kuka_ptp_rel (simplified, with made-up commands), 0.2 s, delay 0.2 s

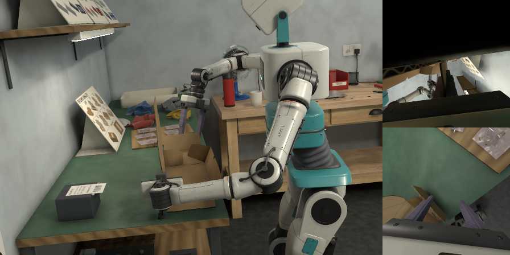R joints 88 60 -94 118 -97 67 -77, 454 -199 87, 22 23 -95, -67 -67 -32, 85. L joints 24 38 -22 67 -55 77 -95, 506 179 47, 17 -97 -16, 98 17 -1, 2. Torso joints 377. Base. Camera 220 1477 568, 13 -96 -26, -99 -11 -8

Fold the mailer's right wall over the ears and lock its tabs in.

R: PTP_REL {A1 1.49, A2 -10.09, A3 -0.34, A4 1.67, A5 -2.23, A6 4.97, A7 24.82}
R: GRIP(128.0)
L: PTP_REL {A1 -0.15, A2 0.17, A3 0.61, A4 0.97, A5 -0.31, A6 -0.03, A7 0.98}
L: GRIP(0.4)
SET_torso({t1 -5.2})
